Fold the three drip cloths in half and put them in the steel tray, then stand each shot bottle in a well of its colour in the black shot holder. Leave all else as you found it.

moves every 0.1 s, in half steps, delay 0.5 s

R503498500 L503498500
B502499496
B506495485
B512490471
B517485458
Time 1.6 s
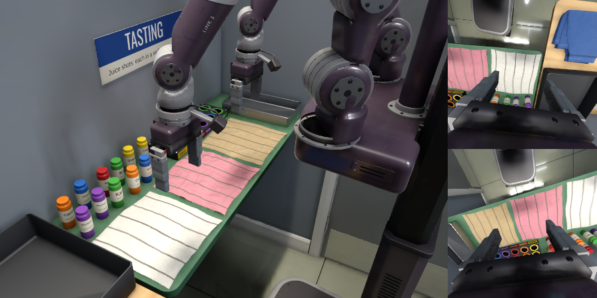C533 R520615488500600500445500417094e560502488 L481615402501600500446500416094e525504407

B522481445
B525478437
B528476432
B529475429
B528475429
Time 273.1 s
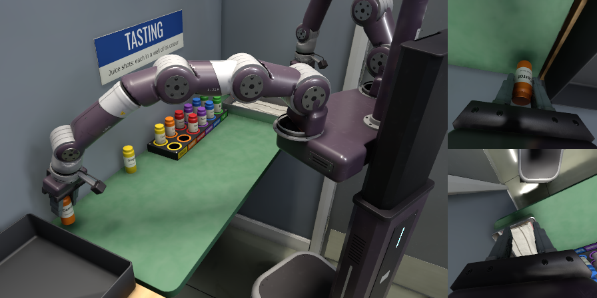C533 R576643571500600500433500426044e596523549 L400662429470594516454500411035e477576437

L527428520
L531442532
L533462540
L532480543
L533490548
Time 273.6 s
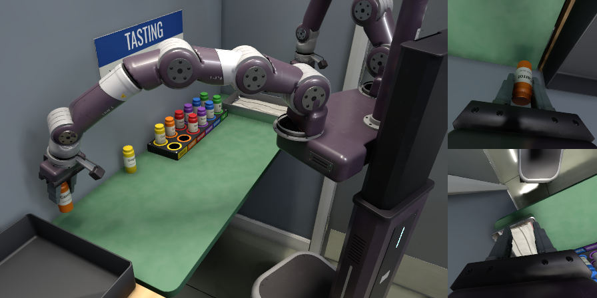C533 R576643571500600500433500426044e596523549 L401650429470594516454500411035e479567437

L535494554
L536492558
L539492561
Re500500500 L539494566e514466535
L539494568
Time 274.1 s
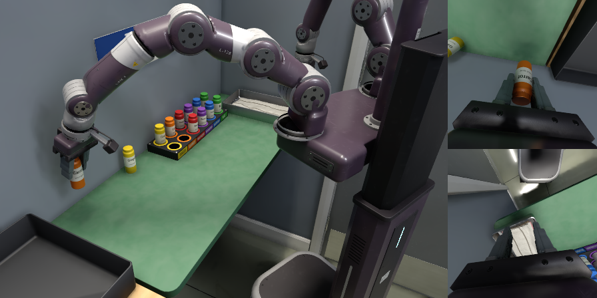C533 R576643571500600500433500426044e596523549 L409639439470594515454500411035e485551443

L541496572
L543496573
L544494575
L545494576
L545496576
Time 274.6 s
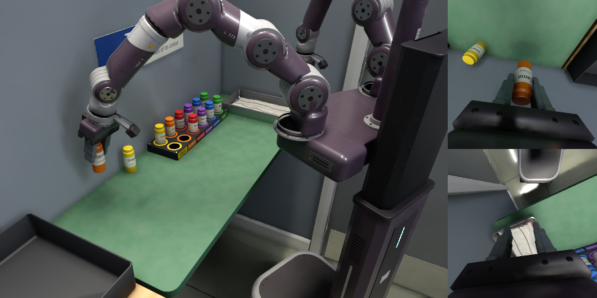C533 R576643571500600500433500426044e596523549 L419638456470594515454500411035e490541451

L545496576
L545496576501502502500
L544496575
L543494573
L541496572502500499500
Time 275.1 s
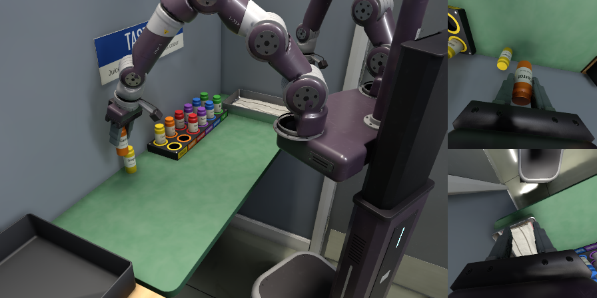C533 R576643571500600500433500426044e596523549 L430638477470594515455500411035e495535462

L543496570
L545498569
L546498568
L549502565
L554506565502502499500
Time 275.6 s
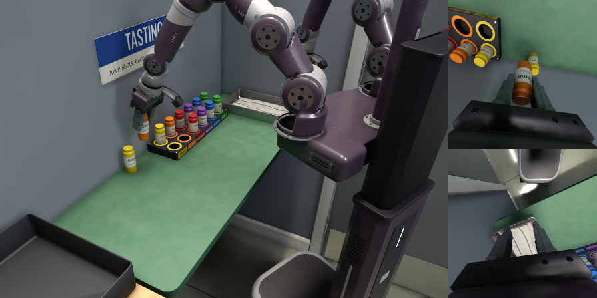C533 R576643571500600500433500426044e596523549 L441638498469594515454499411035e501531474

L555510563
L552514559502500499500
L546518551
L541526544
L531536532502500499500
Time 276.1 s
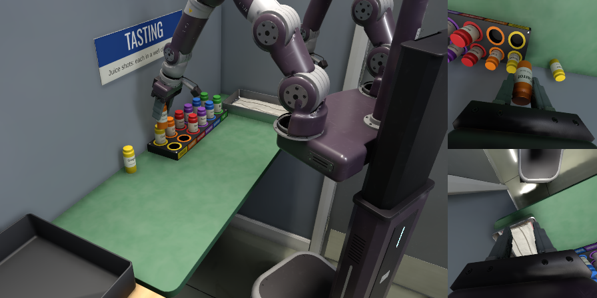C533 R576643571500600500433500426044e596523549 L453638516469594515454499411035e507530484

L523544520
L513542508502500499500
L506536501
L503528498
L503522498
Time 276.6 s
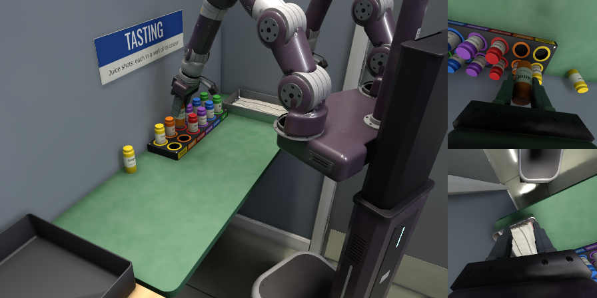C533 R576643571500600500433500426044e596523549 L465644531469594515454499411035e512533494

L503516498
L502508499
hold
hold
hold
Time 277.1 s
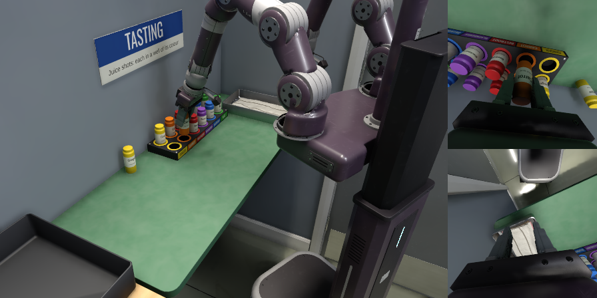C533 R576643571500600500433500426044e596523549 L467655533470594516454500411035e511541498

hold
hold
L500500497
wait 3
L500498497
L500502497
L500506497
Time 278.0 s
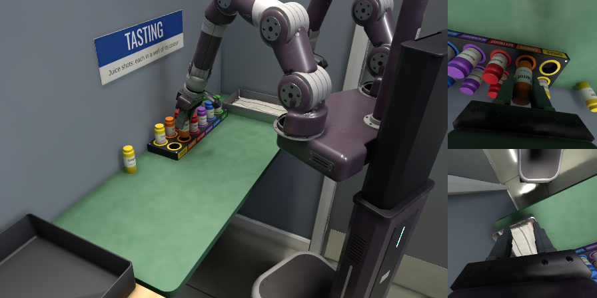C533 R576643571500600500433500426044e596523549 L466657533470594516454500411035e511544499

L500508497
L502508496
L502508499
L502510499
L502510499
L503510498
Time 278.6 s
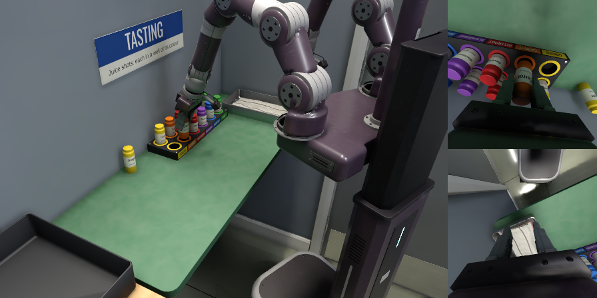C533 R576643571500600500433500426044e596523549 L466658532470594516454500411035e510544499

L502510499
L502510499
L502510499
L502506499
L503504498
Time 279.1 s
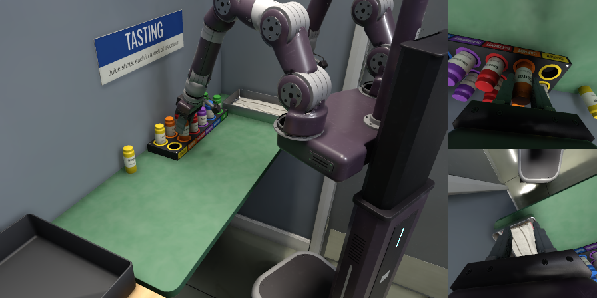C533 R576643571500600500433500426044e596523549 L466661532469594516454500411035e510548499

hold
hold
hold
L502498499500500500510
L502498499500500500509
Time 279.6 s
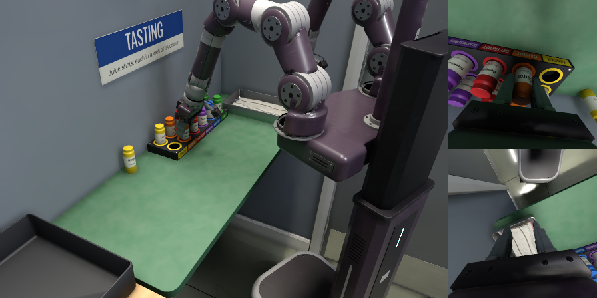C533 R576643571500600500433500426044e596523549 L466664532469594516454500411035e510551499

hold
hold
hold
hold
L502490499
L503478498
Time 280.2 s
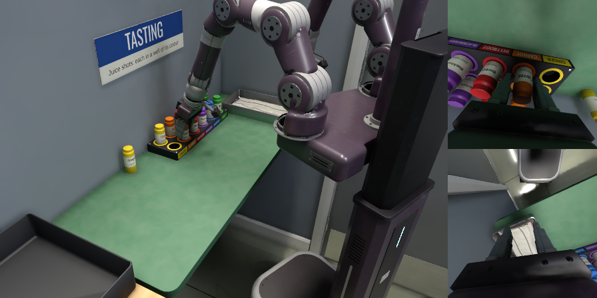C533 R576643571500600500433500426044e596523549 L466665532469594516454500411044e510551499

Re498502501 L504462499e497462502
L505446496
L502430489
L493424478
L478440467
L457458460
L437474453500500503500
